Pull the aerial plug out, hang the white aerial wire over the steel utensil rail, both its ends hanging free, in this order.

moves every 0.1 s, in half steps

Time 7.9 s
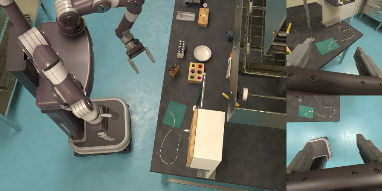C569 R449857346535593494500493400094e391766395 L478942452552539424417504445094e468854503

R498498501 L498498501
R502502499498496501500
R506508498496490501500
R515516494493482503500
R524526490486472503500
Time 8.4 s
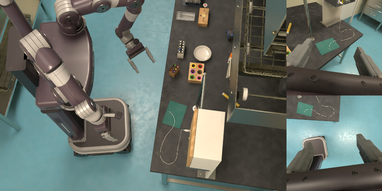C569 R452860345534594493510489401094e393766392 L478942452552539424417504445094e468854503

R537536490481460505500
R545544489477452507500
R552552490477446507500
R555556493475442508500
R556556495475442508500
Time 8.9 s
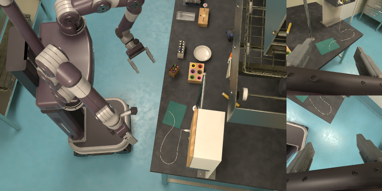C569 R466874343531595489556472422094e408767378 L478942452552539424417504445094e468854503

R556558499476442505489
R555560504476442505500
R556560506476442505486
R558562509476440505500
R556564512476440505492
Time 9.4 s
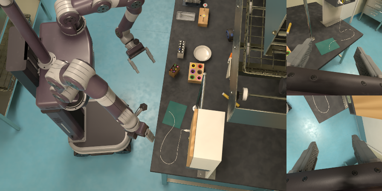C569 R481892344531594485589465471067e429776369 L478942452552539424417504444094e468854503

R556564517475442503500
R555564519477442503492
R553566524477440503500
R552566527477440503492
R550568530477440503500
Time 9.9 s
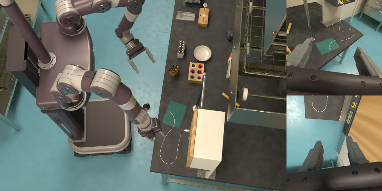C569 R496911350536592484591469529051e449791367 L478942452552540424417504444094e468854503

R547570531477440503492
R543572532477440501500
R542572535478440500500
R539572538478440500500
R535572540478440500500
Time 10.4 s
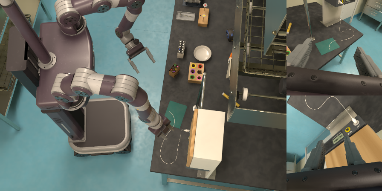C569 R508932360543589487560483578043e464810370 L478942452552540424417503444094e468854503

R529570540478442498500
R524566540480446497500
R520556535484454498500
R515544528486462497500
R509532522490472497500
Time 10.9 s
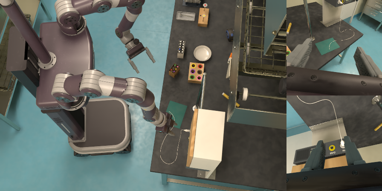C569 R513948369548587492521498598043e471827374 L478942452552539424417503445094e468854503

R504520516495480498500
R501510508497488499500
hold
hold
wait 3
R497496499
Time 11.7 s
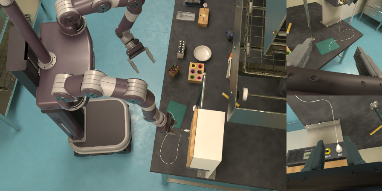C569 R514950371549587494514499599043e472831375 L478942452552539424417503445094e468854503

hold
hold
R498500501
R503504501
R507510502500500500495
R515518500
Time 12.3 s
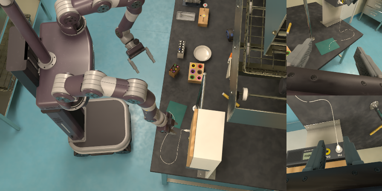C569 R515951371549587494514499599038e472832375 L478942452552539424417503445094e468854503

R524524501499500498495
R530526501
R532524500
R533516498
R531510496
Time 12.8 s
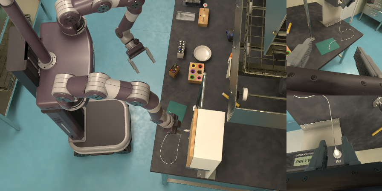C569 R524958371550587493514499599033e474841376 L478942452552539424417503445094e468854503

R526506496
R523502497
R516498498
R510498498500502500467
hold
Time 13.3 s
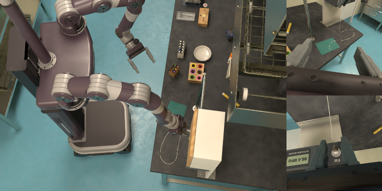C569 R530959370549587493515499599015e475844376 L478942452552539424417503445094e468854503

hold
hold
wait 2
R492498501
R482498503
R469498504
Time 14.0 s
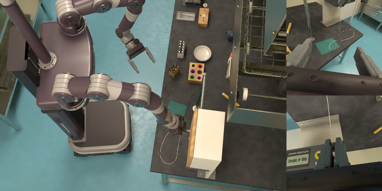C569 R530959370550586493515499599010e474844376 L479942452552540424417503445094e468854503

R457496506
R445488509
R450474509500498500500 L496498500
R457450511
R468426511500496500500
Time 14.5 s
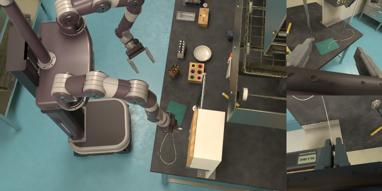C569 R518953372550586493514499599010e473835376 L478942452552539424417504445094e468854503

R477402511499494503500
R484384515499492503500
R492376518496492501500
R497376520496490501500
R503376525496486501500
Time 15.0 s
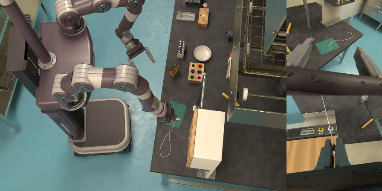C569 R515923376550586495507502600010e463806380 L478942452552539424417503445094e468854503

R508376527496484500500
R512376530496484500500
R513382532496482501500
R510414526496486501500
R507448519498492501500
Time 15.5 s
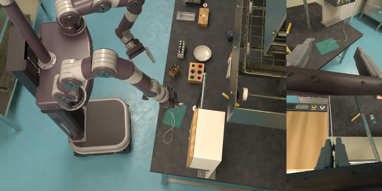C569 R518893383551586499493506600010e448785384 L478942452552539424417503445094e468854503

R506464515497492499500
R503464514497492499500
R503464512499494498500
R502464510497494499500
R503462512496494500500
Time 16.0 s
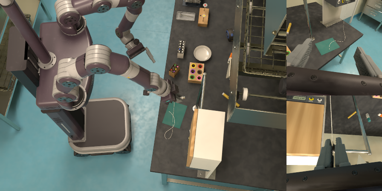C569 R519883387552586500486508599010e443781386 L478942452552539424417503445094e468854503

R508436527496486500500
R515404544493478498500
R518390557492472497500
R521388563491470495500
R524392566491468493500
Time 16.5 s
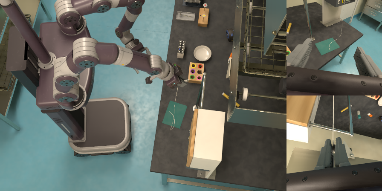C569 R524859399553584505467515593010e433774389 L478942452552539424417503445094e468854503

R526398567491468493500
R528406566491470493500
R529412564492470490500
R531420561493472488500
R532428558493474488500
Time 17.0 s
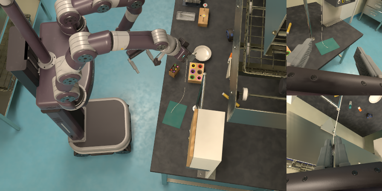C569 R532834417557581513445527579010e432773393 L478942452552539424417503445094e468854503

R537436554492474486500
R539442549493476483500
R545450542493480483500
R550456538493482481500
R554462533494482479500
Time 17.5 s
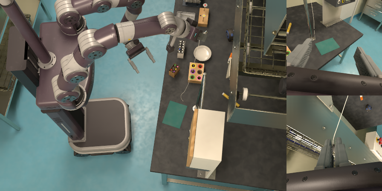C569 R544820431565574519434541563010e439777398 L478942452552539424417503444094e468854503

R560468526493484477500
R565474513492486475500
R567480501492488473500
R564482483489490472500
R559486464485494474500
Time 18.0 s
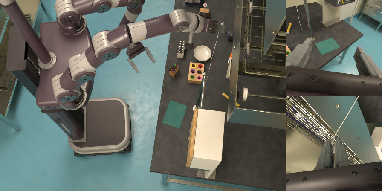C569 R561813434577560523438560550010e450785400 L478942452552539424417503444094e468854503

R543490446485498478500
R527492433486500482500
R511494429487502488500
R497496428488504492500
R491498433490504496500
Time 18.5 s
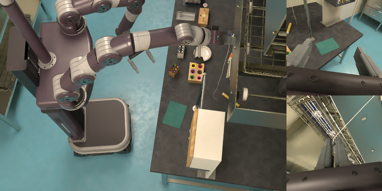C569 R569812417585551516448575541010e451785395 L478942452552539424417503445094e468854503

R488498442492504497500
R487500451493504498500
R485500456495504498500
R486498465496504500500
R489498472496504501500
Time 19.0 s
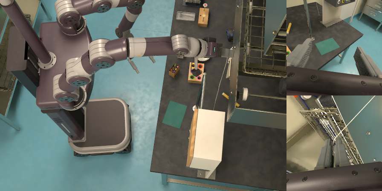C569 R566812404586550510451578538010e446781390 L478942452552539424417503445094e468854503

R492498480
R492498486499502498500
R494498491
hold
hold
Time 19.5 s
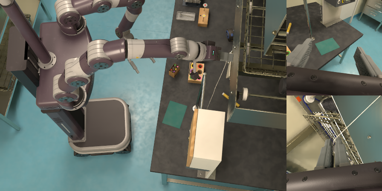C569 R565812401587549508452579538010e445780389 L478942452552539424417503445094e468854503

hold
hold
hold
hold
hold
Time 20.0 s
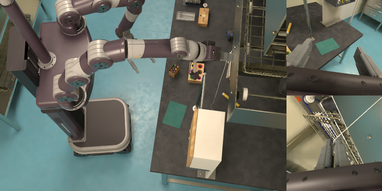C569 R565812401587549508452579538010e445780389 L478942452552539424417503445094e468854503

hold
hold
hold
Re504510500
hold
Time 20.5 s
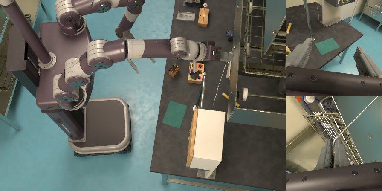C569 R565812401587549508452579538010e445780389 L478942452552539424417503445094e468854503

hold
hold
R491500499494498502500
R486502501491494504500
R477504503484488504500
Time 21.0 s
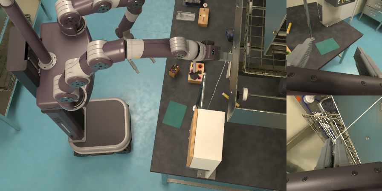C569 R564812401586551508450580534010e444780389 L478942452552539424417503445094e468854503

R469506504477484507500
R461510505470480510500
R454516508462474513500
R447520508459470512500
R445526507458466512500
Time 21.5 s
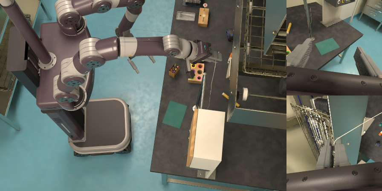C569 R554816403580560508440580498010e438776390 L478942452552539424417503445094e468854503

R445532507458464514500
R445538507460464514500
R444546505459462512500
R444554505461460509500
R443566503462460508500
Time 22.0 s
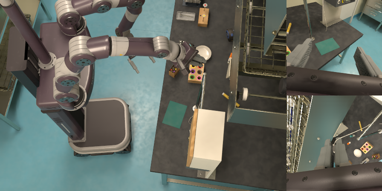C569 R539828404571570509443563447010e430773390 L478942452552539424417503445094e468854503

R443578503462460508500
R447590502464460506500
R451602500467462504500
R459610499471466503500
R467612498475470501500
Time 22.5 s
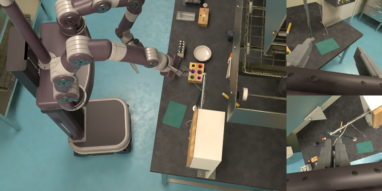C569 R526854405564576509467538413010e429774390 L478942452552539424417503445094e468854503

R473612498479474502500
R479612495483478500500
R486608493487484499500
R493602492487488499500
R497604493488490498500
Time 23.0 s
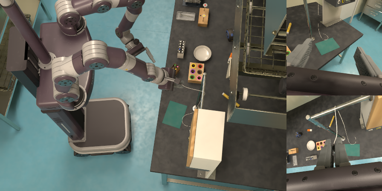C569 R522885403562578508485522404010e442785392 L478942452552539424417503445094e468854503

R502608495492492497500
R505586496495496498500
R503548497497498497500
R501526497
R499520496
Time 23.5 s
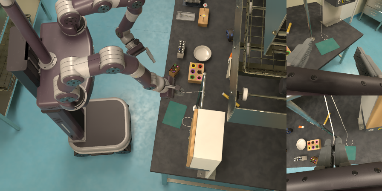C569 R523905402563577507490518402010e453798393 L478942452552539424417503445094e468854503

R501520497
R502522499500498500500
R501524504500496500500
R501524504
R502522499499500498500
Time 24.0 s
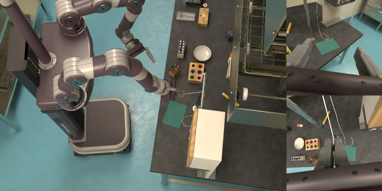C569 R524911403563577508491518402010e456804393 L478942452552539424417503445094e468854503

R505536496
R515570494499500496500
R523600493
R532610494499500496500
R536608492500500494500
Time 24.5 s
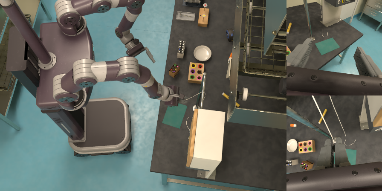C569 R529932402564576507492517402010e466823393 L478942452552539424417503444094e468854503

R536604492500502496500
R536598492
R536588492499502496500
R533580491499504496500
R531570492
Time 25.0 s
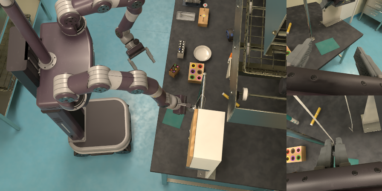C569 R540959400566575506490516402010e472852392 L478942452552539424417503444094e468854503

R528562493e422636488
R522554496
R514550497
R507542495501502497500
R509528496
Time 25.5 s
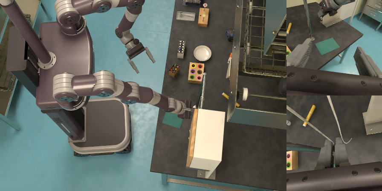C569 R546974399567574505489517402010e462878391 L478942452552539424417504445094e468854503

R506520498
R502510499e515504500 Le498500501
hold
hold
hold
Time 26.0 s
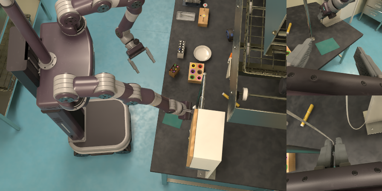C569 R547977399567574505489517402010e463880391 L478942452552539424417504445094e468854503

hold
hold
hold
hold
hold
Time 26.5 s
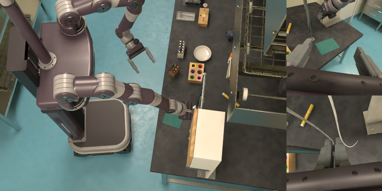C569 R547977399567574505489517402010e463880391 L478942452552539424417503445094e468854503

hold
hold
hold
hold
hold
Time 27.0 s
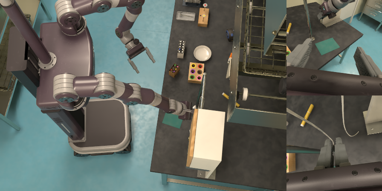C569 R547977399567574505489517402010e463880391 L478942452552539424417503445094e468854503

hold
hold
hold
hold
hold
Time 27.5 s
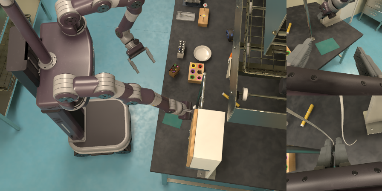C569 R547977399567574505489517402010e463880391 L478942452552539424417503445094e468854503

hold
hold
hold
hold
hold
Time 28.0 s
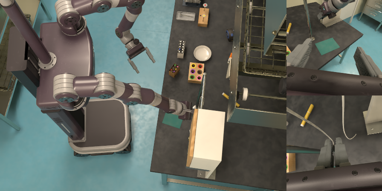C569 R547977399567574505489517402010e463880391 L478942452552539424417503445094e468854503

hold
hold
hold
hold
R497498499500500500522
